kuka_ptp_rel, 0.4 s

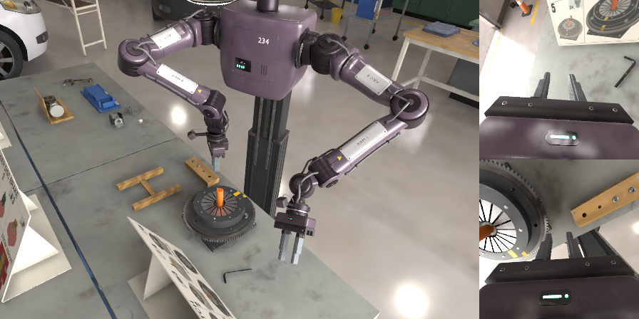R joints 84 20 -122 123 -63 -23 58, 258 -66 140, 0 0 -100, -75 -66 -1, 26. L joints 61 69 -106 107 1 -47 66, 532 334 159, 73 17 -67, -22 -86 -46, 34. Torso joints 885. Base. Camera 1138 446 951, -72 -34 -61, -46 89 5

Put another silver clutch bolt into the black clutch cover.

R: PTP_REL {A1 -4.44, A2 17.42, A3 -7.06, A4 8.19, A5 5.46, A6 -12.09, A7 -26.46}
L: PTP_REL {A1 0.10, A2 0.14, A3 0.10, A4 0.19, A5 -0.25, A6 -0.06, A7 0.07}
SET_torso({t1 -1.2})
